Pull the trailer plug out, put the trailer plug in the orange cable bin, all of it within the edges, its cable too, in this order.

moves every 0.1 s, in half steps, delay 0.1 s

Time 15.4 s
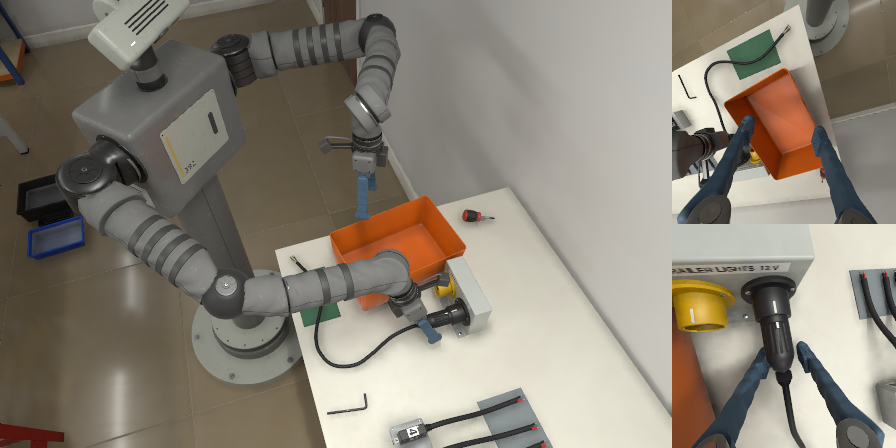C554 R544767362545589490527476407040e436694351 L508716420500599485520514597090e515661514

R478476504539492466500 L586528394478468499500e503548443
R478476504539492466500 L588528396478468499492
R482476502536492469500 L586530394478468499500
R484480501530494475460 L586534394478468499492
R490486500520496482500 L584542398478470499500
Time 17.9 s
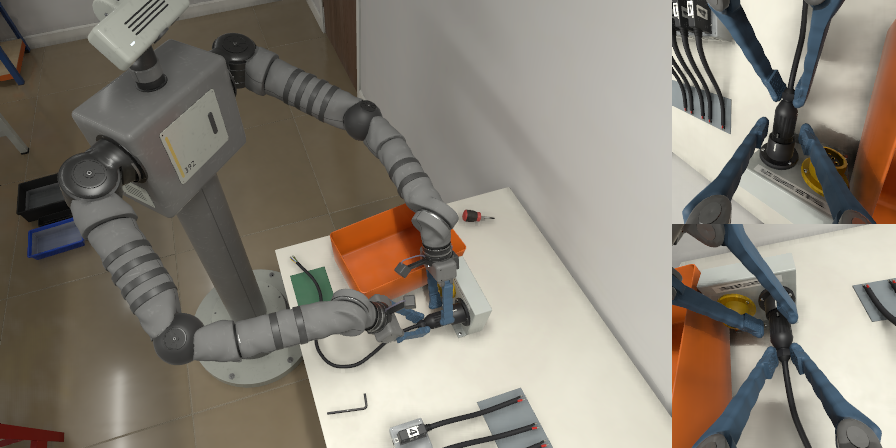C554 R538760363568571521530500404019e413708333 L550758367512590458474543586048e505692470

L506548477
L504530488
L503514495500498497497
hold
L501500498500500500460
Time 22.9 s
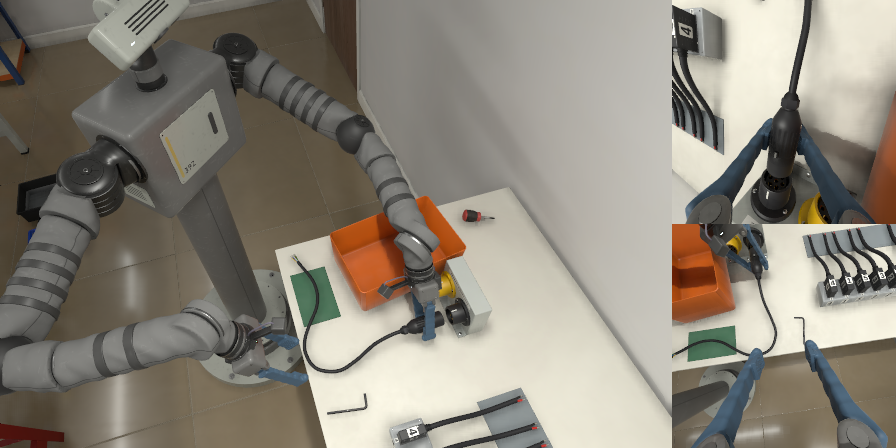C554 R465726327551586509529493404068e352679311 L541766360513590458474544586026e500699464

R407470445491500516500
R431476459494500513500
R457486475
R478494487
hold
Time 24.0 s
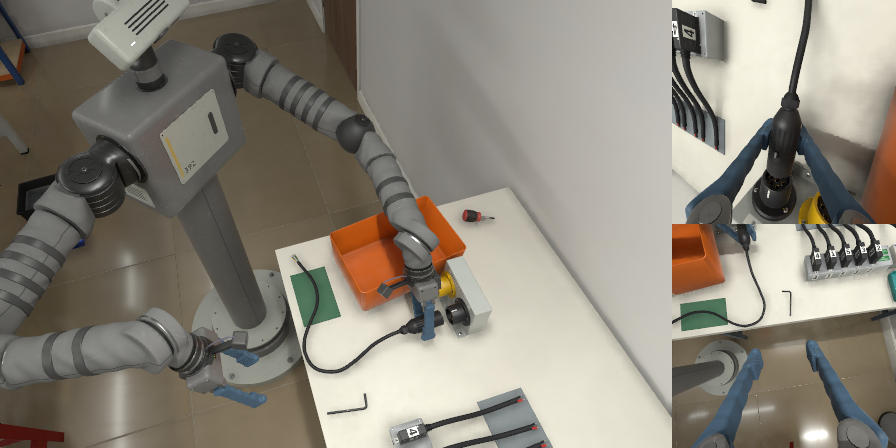C554 R449721317543590505529491405069e338674314 L540765360513590457473544585027e501698465

L461396500491500506500
L453382504494502505500
L452372506495504504500
L453370511498506503500
L455370515502508501500e519434515
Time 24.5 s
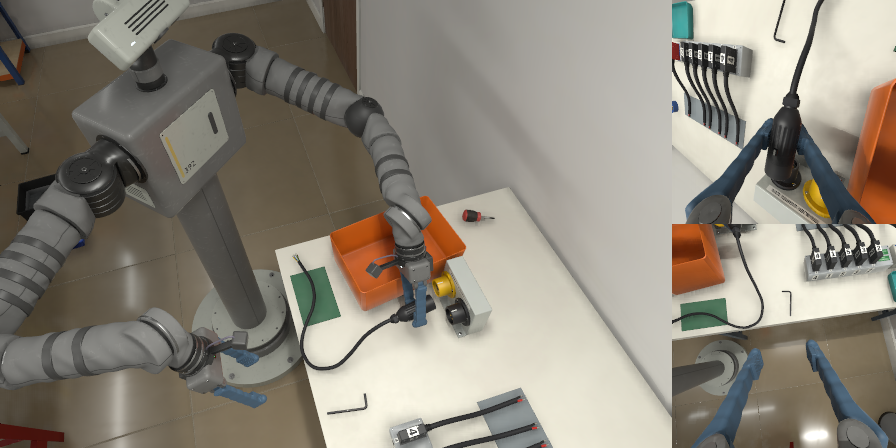C554 R449721317543590505529491405069e338674314 L533746360511588453472548583026e507690473

L456370518506510499500
L459370520510512497500
L460368523512514494500
L462368527514516490500
L462370530516516487500
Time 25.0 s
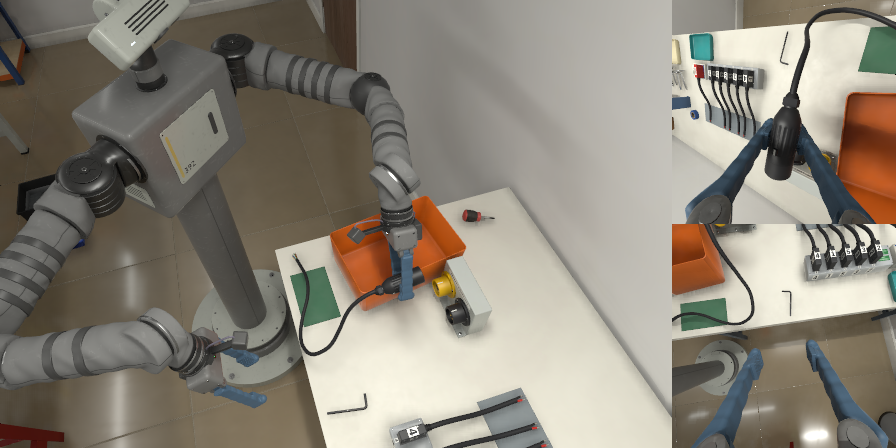C554 R449721317543590505529491405069e338674314 L524720363509588454477547585026e510674475

L464370534518518485500
L465370536519520484500e481392492
L468370539521520481500
L469372541523520477500
L472370544524520476500
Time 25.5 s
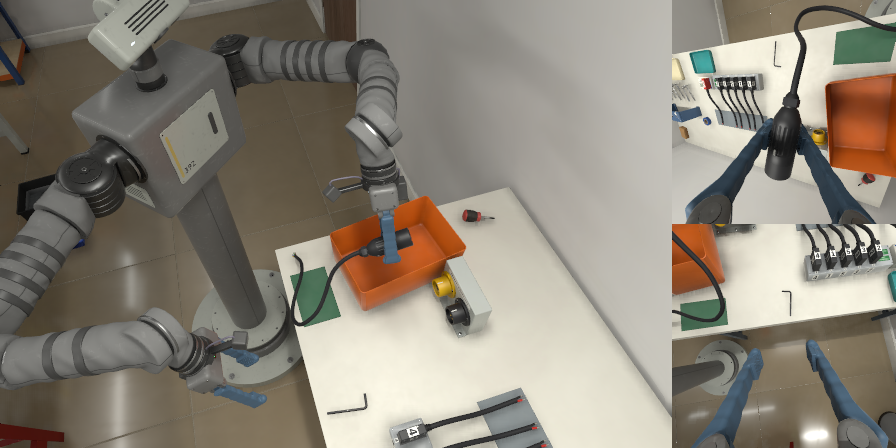C554 R449721317543590505529491405069e338674314 L516690370514592464495537593026e507652474

L473370545524520473500
L475370546523520470500
L477370547524520466500
L477370547522520464500e436394511
L479372547519520462500
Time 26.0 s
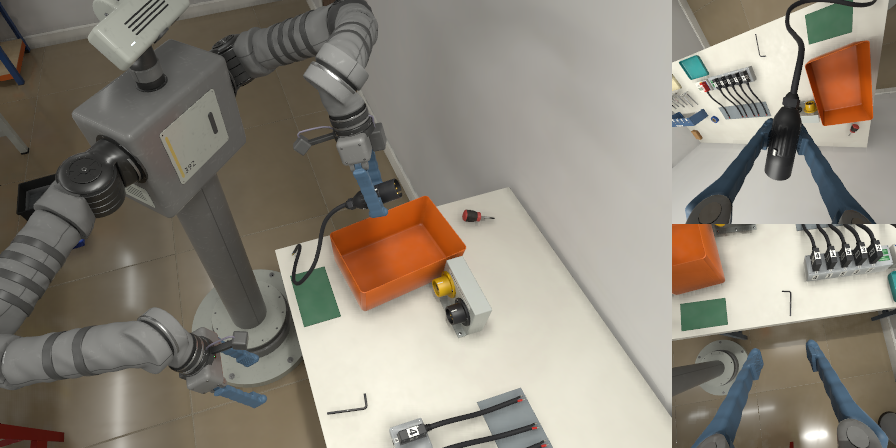C554 R449721317543590505529491405069e338674314 L510663380529593477515520597026e497626475

L485374543518518461500
L490374539514518459500
L493374531511518459500
L499376526507518459500
L507382522503520458500
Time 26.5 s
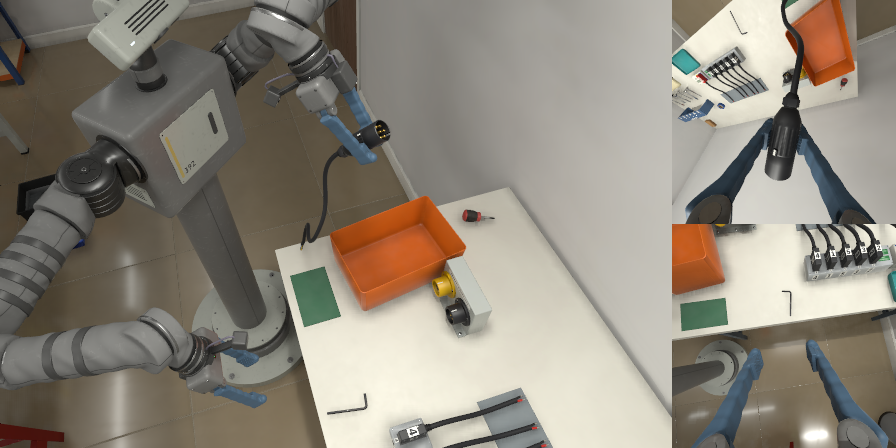C554 R449721317543590505529491405069e338674314 L507636388552583482532501595026e483607479

L514384515500520458500e468462536
L523390506495522458500
L529398496492522460500
L539408486489524460500
L548416477484524464500
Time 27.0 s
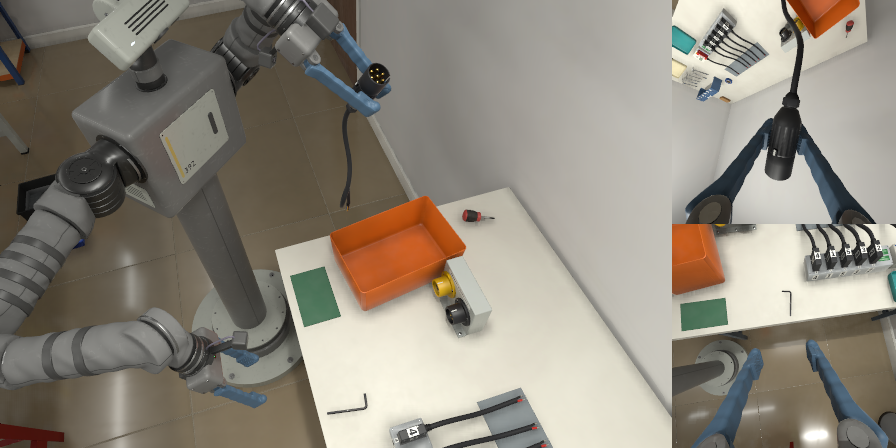C554 R449721317543590505529491405069e338674314 L509614391570567474543491590026e477599486

L557430467483526469500
L562444460481526472500
L563458456482526477500
L564470454482524480500
L560482456483522486500e553552501
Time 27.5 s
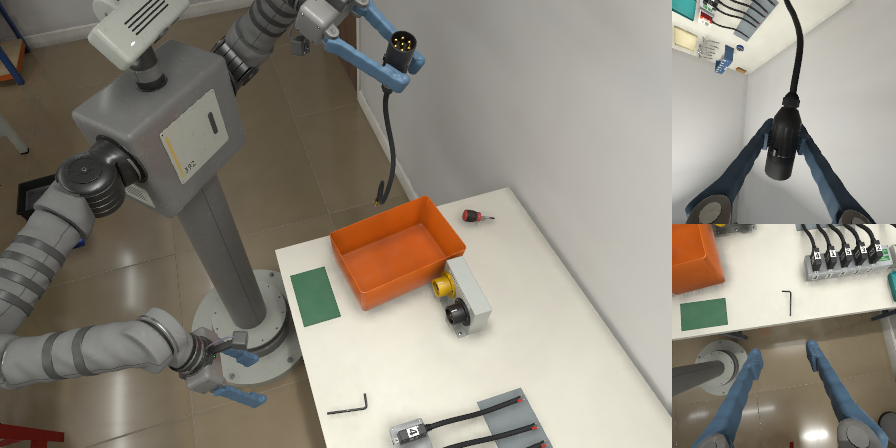C554 R449721317543590505529491405069e338674314 L521598384577544453557488581026e483603491

L555488460485520487500
L546494466487516491500e536536501
L537496472490514493500e519520504
L525498478493510495500e509510504
L518500485
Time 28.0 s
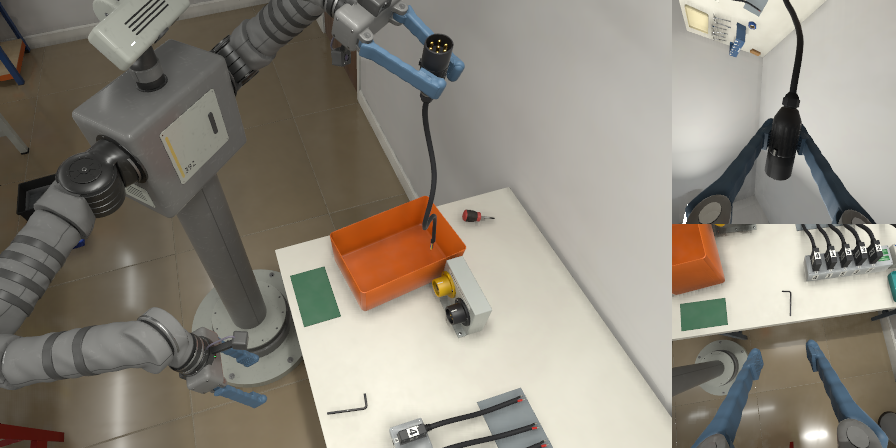C554 R449721317543590505529491405069e338674314 L533596376573532439566491574026e491611491

L509500491498504499500
L502500497
hold
hold
hold
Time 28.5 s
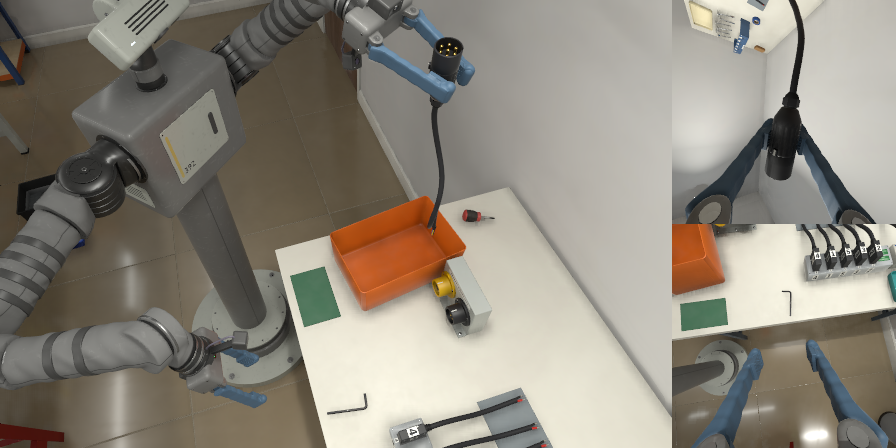C554 R449721317543590505529491405069e338674314 L535596374571530436569491572026e492612492

hold
hold
hold
hold
hold
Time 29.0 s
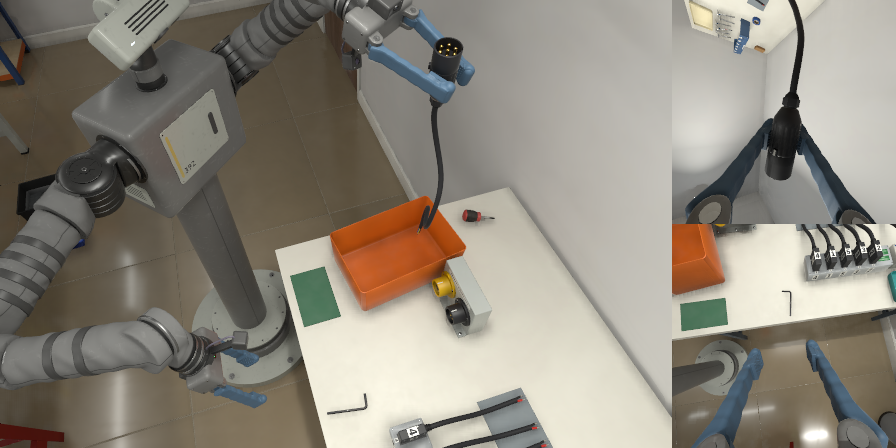C554 R449721317543590505529491405069e338674314 L535596374571530436569491572026e492612492

hold
hold
hold
hold
hold
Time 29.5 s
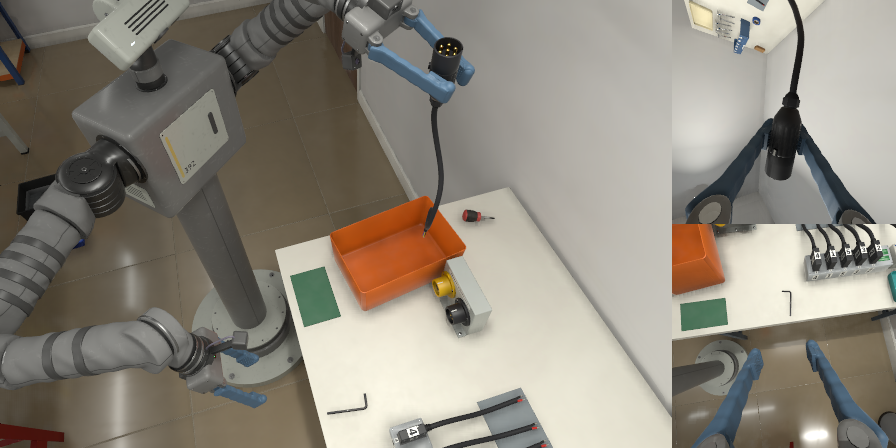C554 R449721317543590505529491405069e338674314 L535596374571530436569491572026e492612492

hold
hold
hold
hold
hold
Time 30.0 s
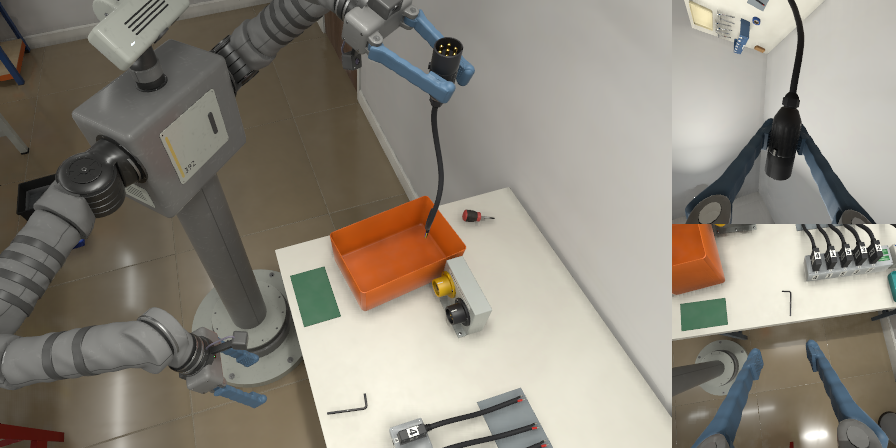C554 R449721317543590505529491405069e338674314 L535596374571530436569491572026e492612492

hold
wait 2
L503502502
L508508506503498502500
L518516510505498503500
L526526516509496504500
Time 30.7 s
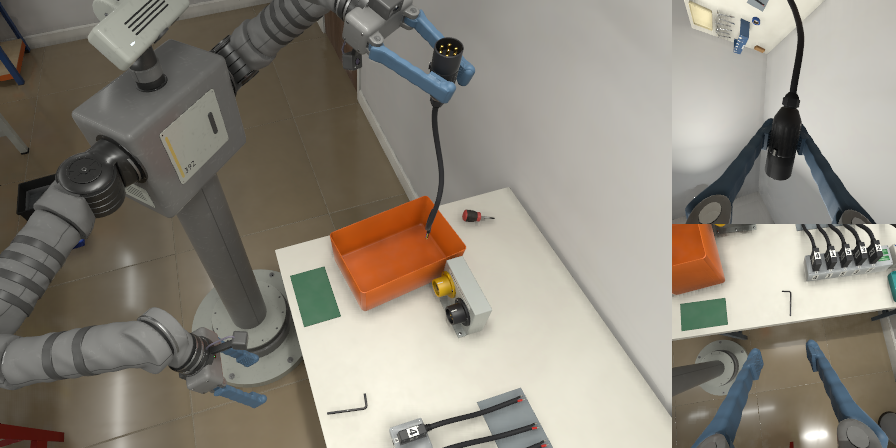C554 R449721317543590505529491405069e338674314 L535596375571530436569491572026e493612492

L536536522511494505500
L545546529514492508500
L554560538516488511500
L562572544520486514500
L565586550523482516500
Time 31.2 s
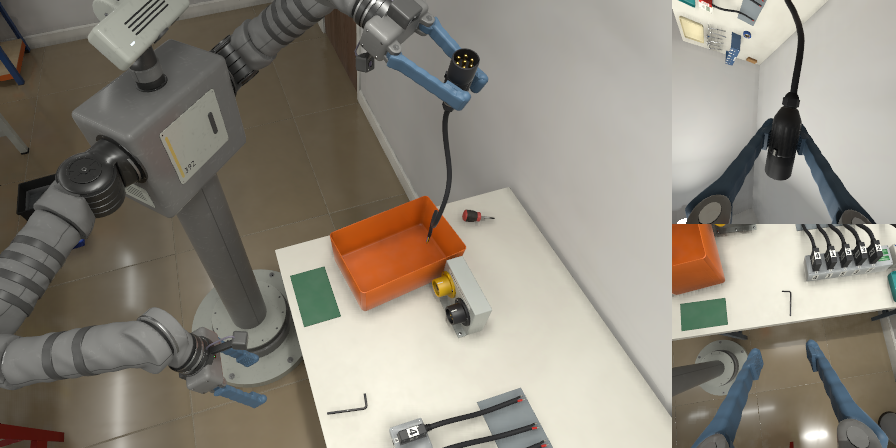C554 R449721317543590505529491405069e338674314 L541603379572537441566489574026e494613493

L567598557523478519500
L566608566523474519500
L563614571522470520500
L552618573521466519500e515520503
L540622572519462521500
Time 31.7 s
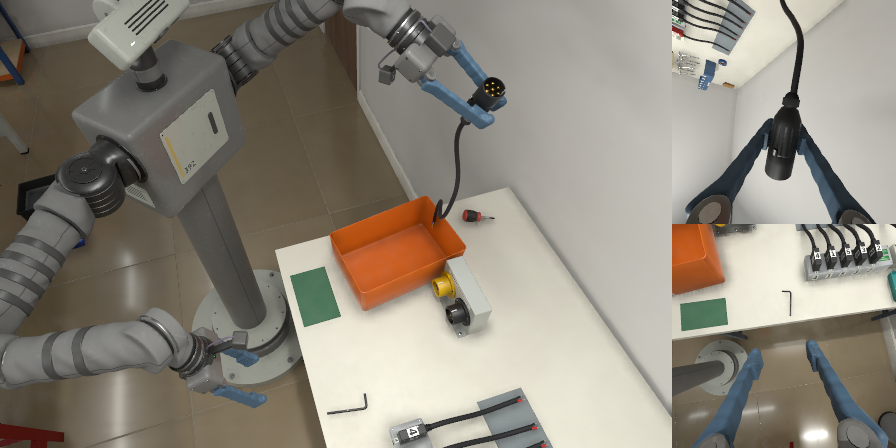C554 R449721317543590505529491405069e338674314 L556625392574555461555484582026e497616495

L527624573516460519500
L516624572515456518500
L502618570511456515500
L490616566510454514500
L478612563508452513500
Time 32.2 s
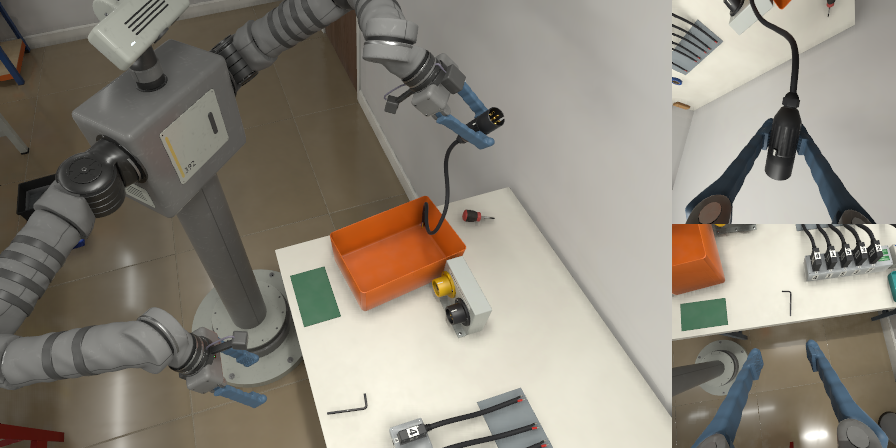C554 R449721317543590505529491405069e338674314 L562650407573568488532481593026e499620495

L469610561508452510500
L460606557506452509500
L455602554504452508500e508520479
L453600550503452507500
L455600547501452508500
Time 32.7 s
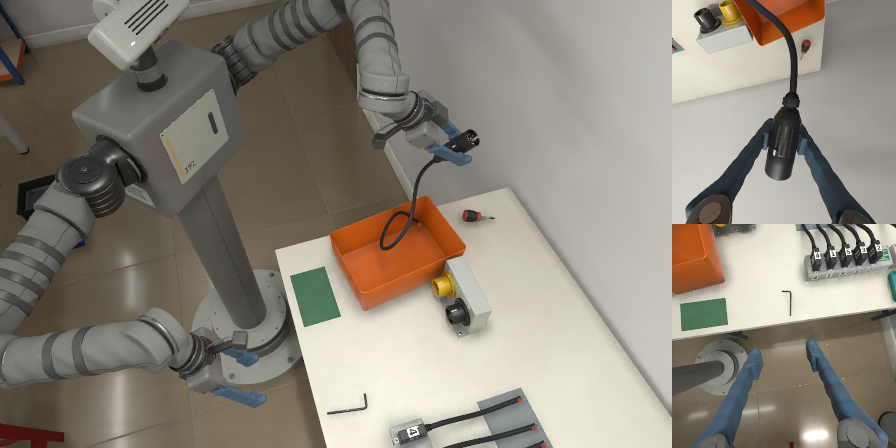C554 R449721317543590505529491405069e338674314 L555673419567573515500480598026e500622492

L457600543499452509500
L461600538498454510500
L466600535494454513500
L471600531492454514500
L473600528490454515500e529566496
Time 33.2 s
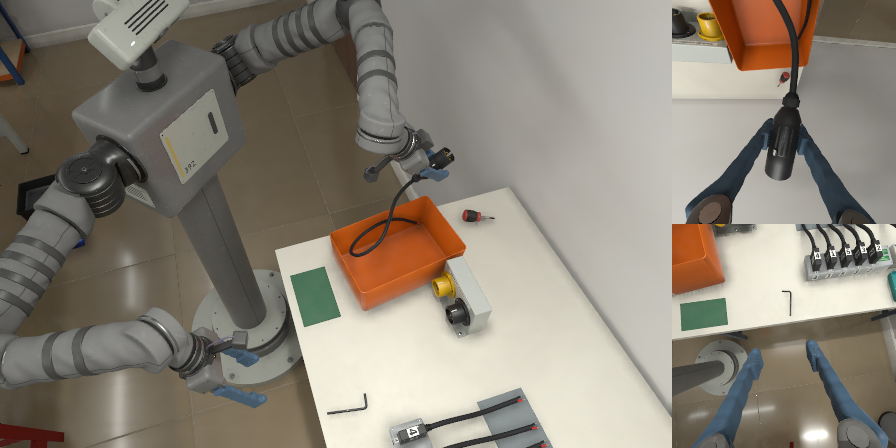C554 R449721317543590505529491405069e338674314 L546694428553577534469480593026e504630488

L476600524488456514500
L479598519485458511500
L481596516483458510500
L486594512480458511500
L488594511479458509500
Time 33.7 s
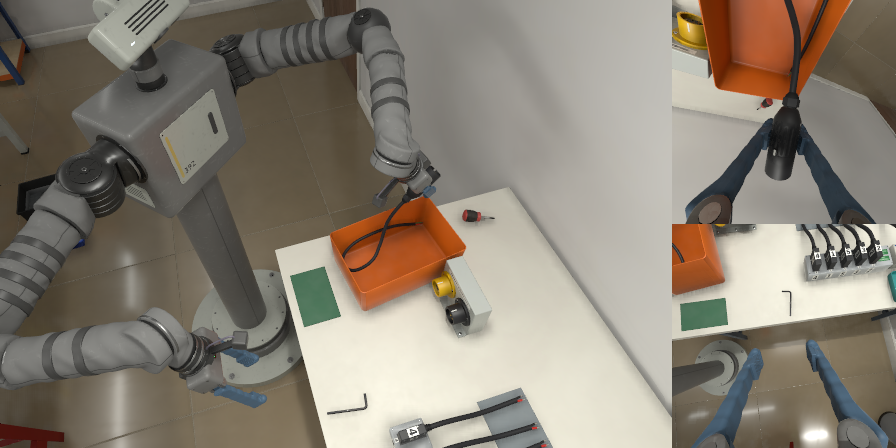C554 R449721317543590505529491405069e338674314 L542715433534585540442485580026e509644488

L490594508477458508500
L494592505477458506500e521588537
L496590502475460504500
L497588500474460502500
L498586499473462500500
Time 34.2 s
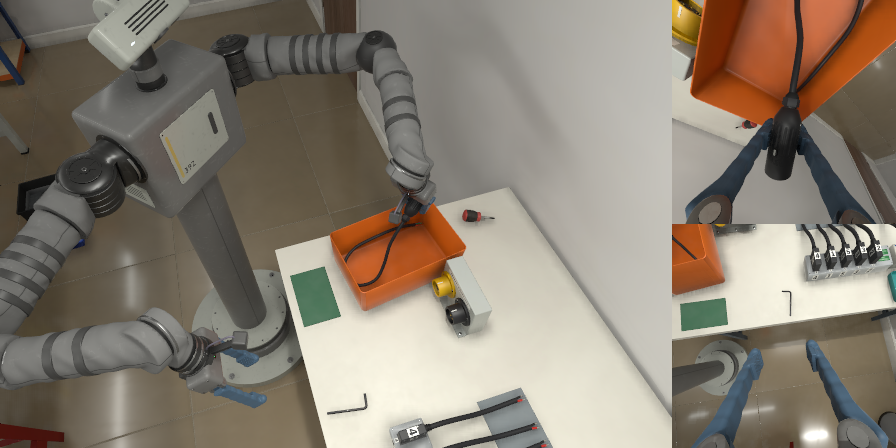C554 R449721317543590505529491405069e338674314 L540734434517593534421493561026e514661494

L500584497472462498500
L502582497473460496500
L506582495473460493500
L507580493474460492500
L510578492472462490500
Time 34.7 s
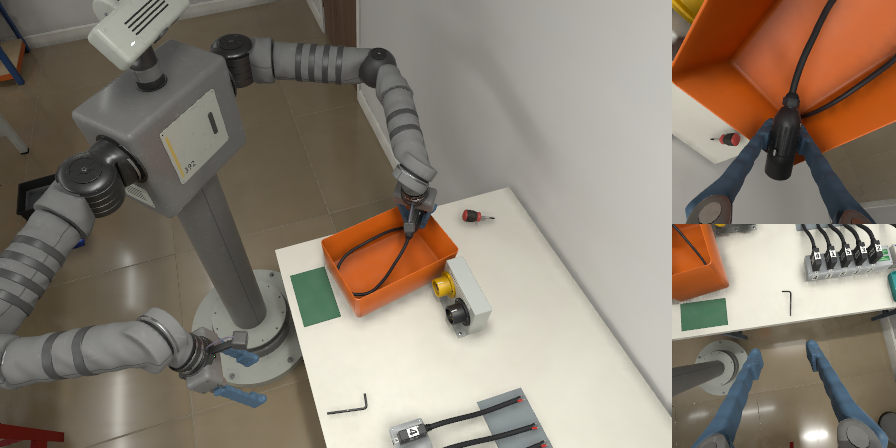C554 R449721317543590505529491405069e338674314 L540752434512597519407504536026e515678502

L510574492475464490500
L512566494478466489500
L511554495481472489500
L509544494485476490500
L507532497490482493500
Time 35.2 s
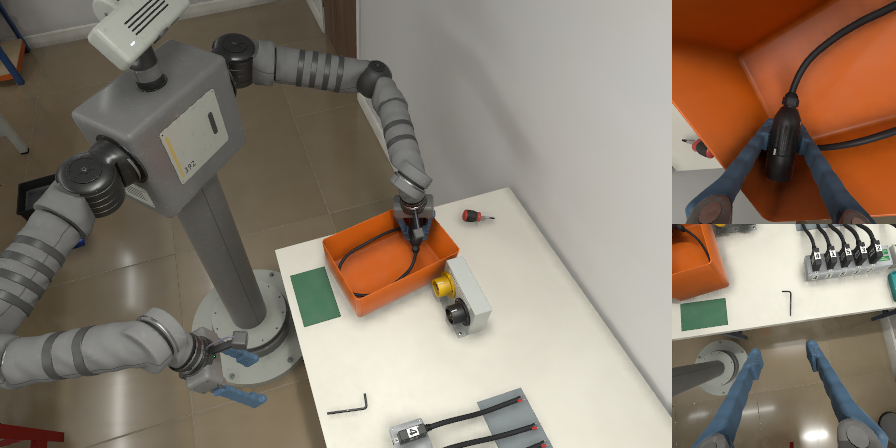C554 R449721317543590505529491405069e338674314 L542766432515599507402514511026e513691509

L505520496493488495500
L504510498498492496500
hold
L500502500
hold
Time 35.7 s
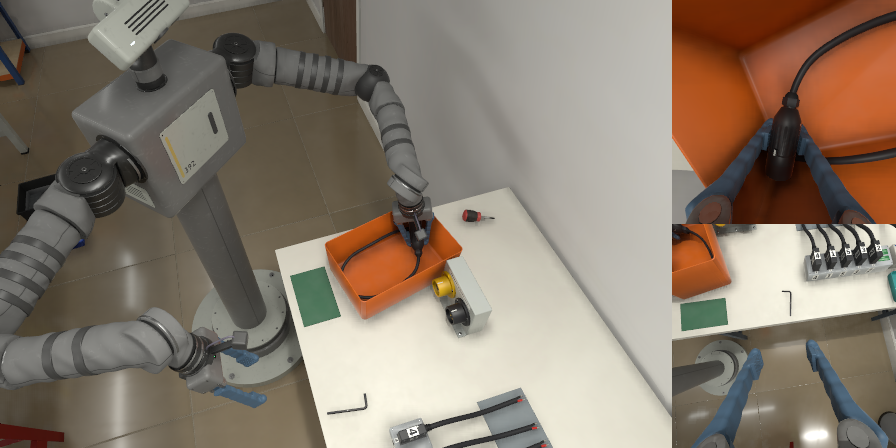C554 R449721317543590505529491405069e338674314 L543771431519598502402519500026e512695510

hold
hold
hold
hold
hold
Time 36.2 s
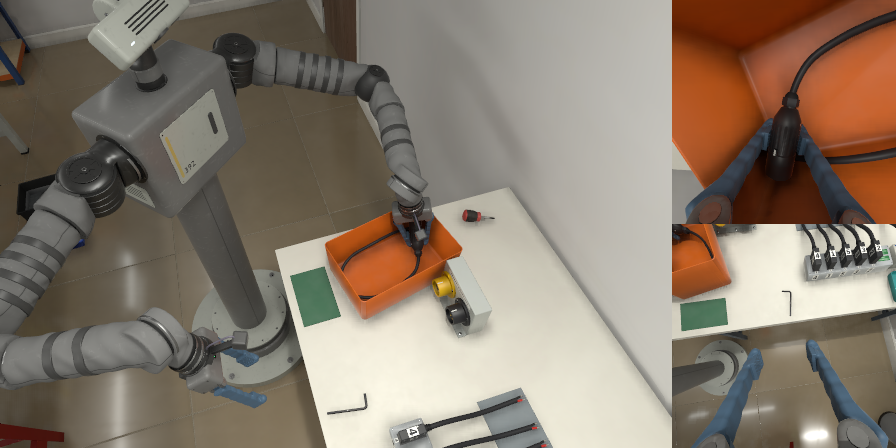C554 R449721317543590505529491405069e338674314 L543771432519598502402519500026e512695511

hold
hold
hold
hold
hold
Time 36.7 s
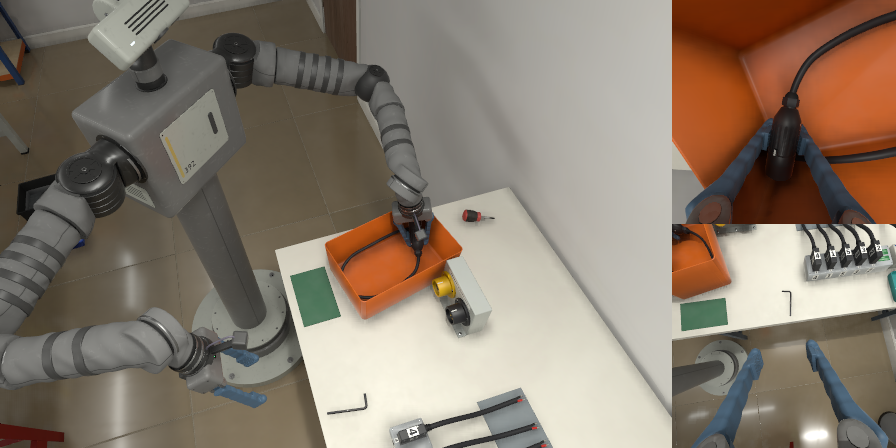C554 R449721317543590505529491405069e338674314 L543771432519598502402519500026e512695510

hold
hold
hold
hold
hold
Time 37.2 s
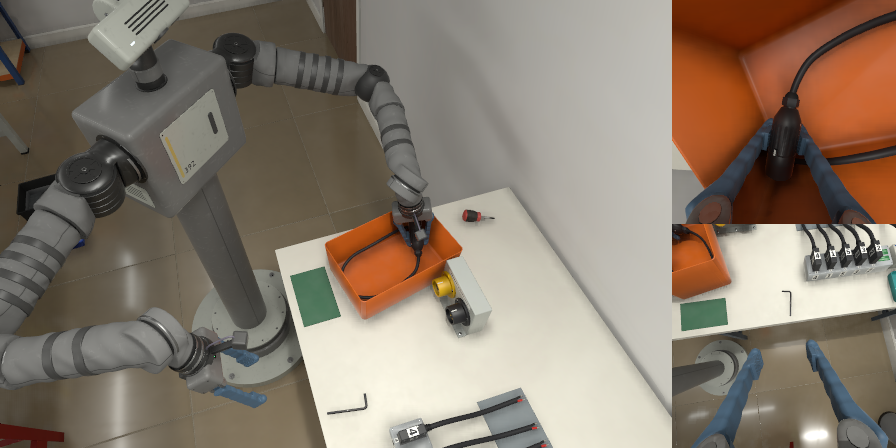C554 R449721317543590505529491405069e338674314 L543771432519598502402519500026e512695510

L495500497500500500510e498508499
L492500494500500500518
L491502496
L495500497
hold
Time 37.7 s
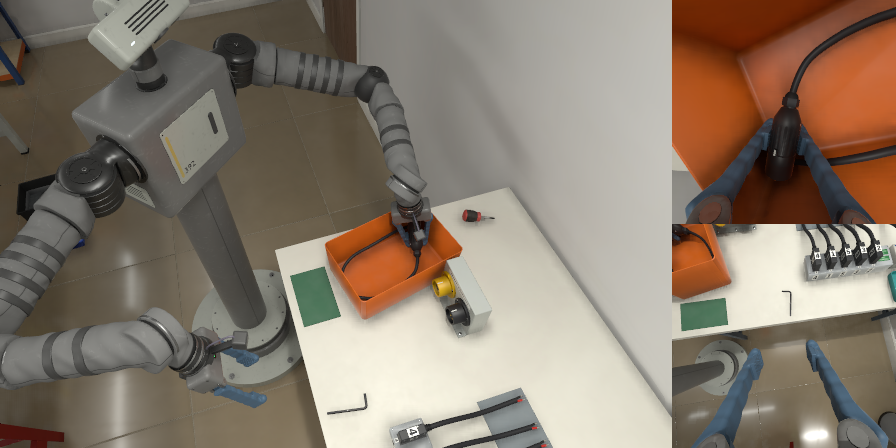C554 R449721317543590505529491405069e338674314 L542771431519598502402519500026e512696510

hold
hold
L500498500
L497488500
L494472498
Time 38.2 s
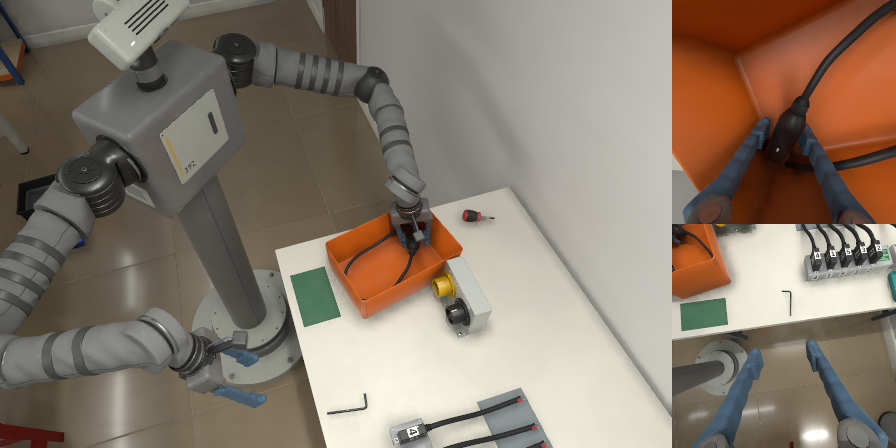C554 R449721317543590505529491405069e338674314 L542771431519598502402519500044e512696510

L488444496
L483416493
L479392492
L476376493500500500509
L472370495
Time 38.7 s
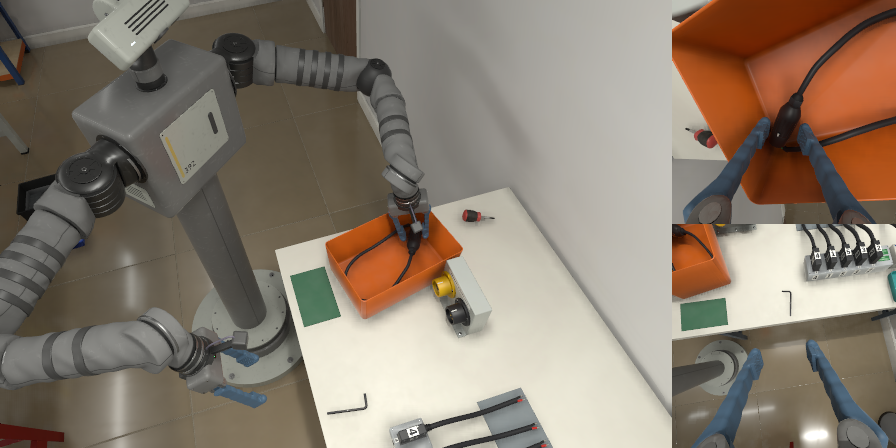C554 R449721317543590505529491405069e338674314 L539759430519598502402519500044e514689511

L467368499502500501540
L464376506502500501540
L464390514502500501535e503440510
L470416515
L479444512
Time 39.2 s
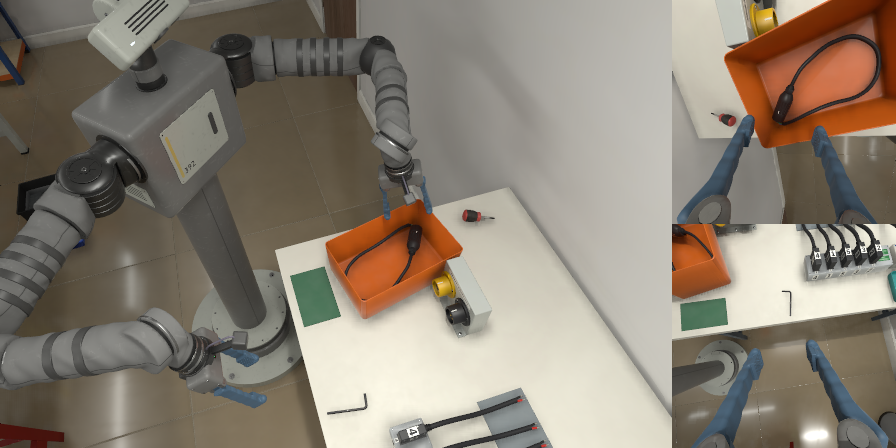C554 R449721317543590505529491405069e338674314 L533735430519598502402519500091e515674512

L488470506
L495486504
hold
hold
hold
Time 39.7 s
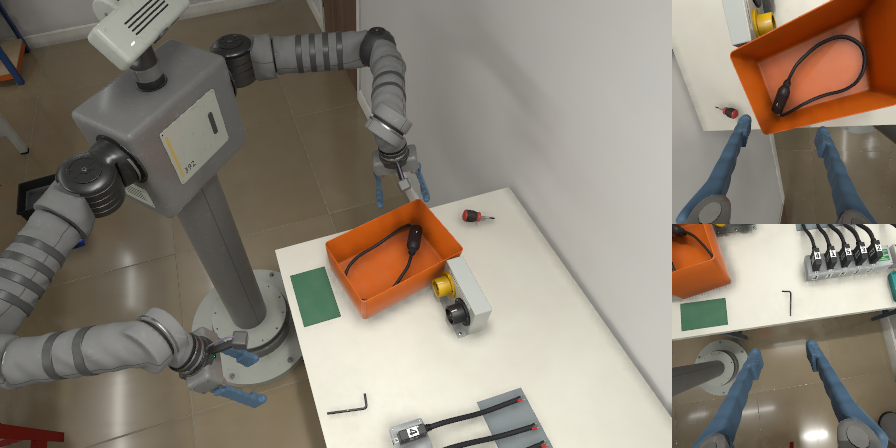C554 R449721317543590505529491405069e338674314 L530725432519598502402519500100e515670513

hold
hold
hold
hold
hold
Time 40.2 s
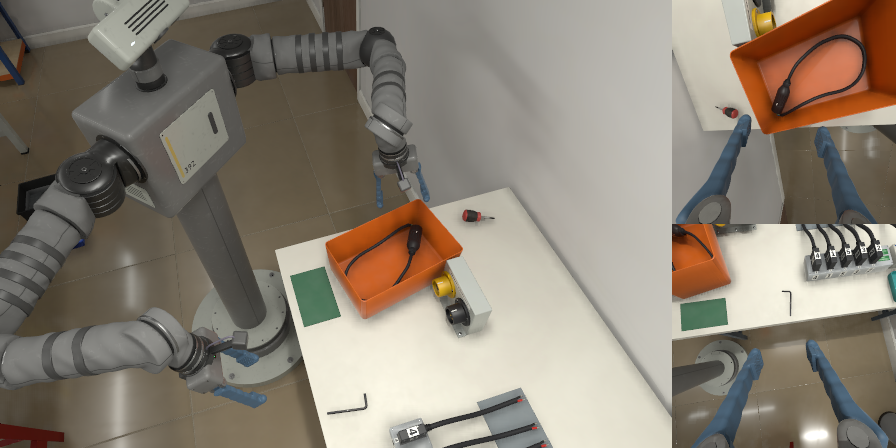C554 R449721317543590505529491405069e338674314 L530725432519598503402519500100e515670513

hold
hold
hold
hold
hold
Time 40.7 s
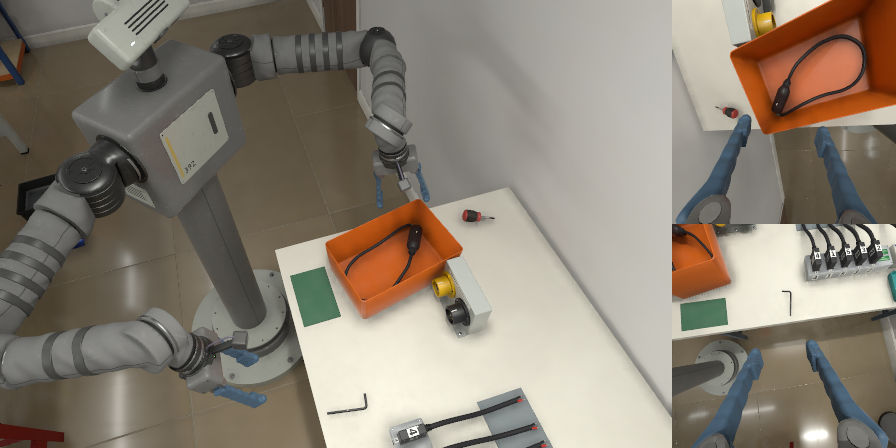C554 R449721317543590505529491405069e338674314 L530725432519598503402519500100e515670513

done
